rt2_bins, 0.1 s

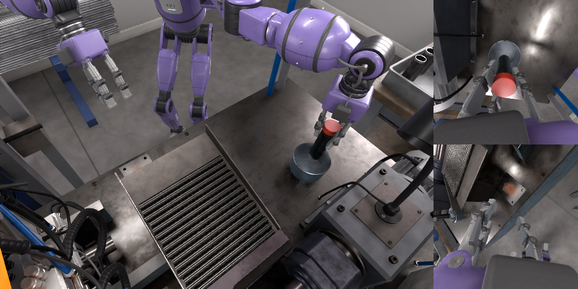R 657 -15 236, 36 41 -84, -26 -82 -52, 56. L 639 583 189, 0 0 -100, -34 -94 0, 32. Camera 1138 335 775, -57 -6 -82, -15 99 3

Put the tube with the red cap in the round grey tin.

0 128 128 128 128 128 128 143 128 128 126 128 128 128 255
